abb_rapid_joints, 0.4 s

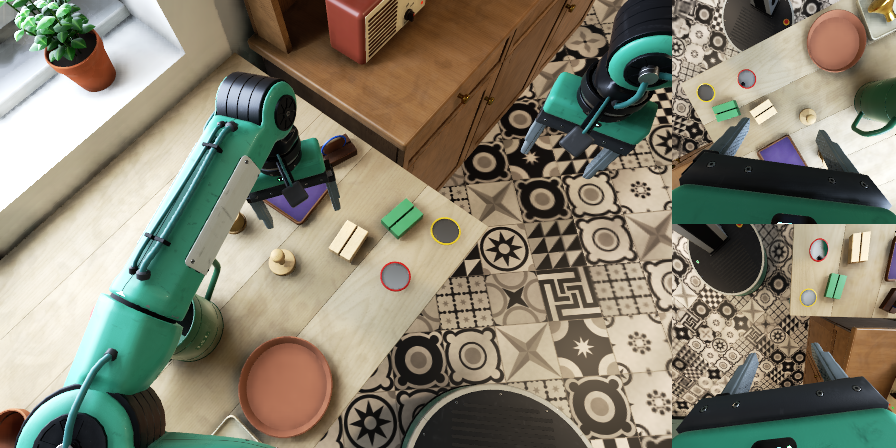R joints 110 -2 -93 72 -68 92 -82, 563 139 274, -2 2 -100, 41 91 1, 78. L joints -44 106 49 96 112 -101 38, 486 508 215, -21 -12 -97, -32 95 -5, 98. Torso joints 621. Camera 234 383 816, 36 11 -93, 9 -99 -8
T_ROB_R: MoveAbsJ [110.4,-1.7,-92.8,72.5,-68.1,91.9,-81.7], vmax, fine, tool0;
T_ROB_R: g_MoveTo 78.0;
T_ROB_L: MoveAbsJ [-44.4,106.3,49.1,96.5,112.4,-100.9,37.8], vmax, fine, tool0;
T_ROB_L: g_MoveTo 98.0;
Set_torso [620.6];

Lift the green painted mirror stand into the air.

T_ROB_R: MoveAbsJ [109.5,-3.7,-95.0,71.8,-67.4,88.2,-64.4], vmax, fine, tool0;
T_ROB_L: MoveAbsJ [-52.3,121.7,42.7,85.2,129.1,-91.7,46.2], vmax, fine, tool0;
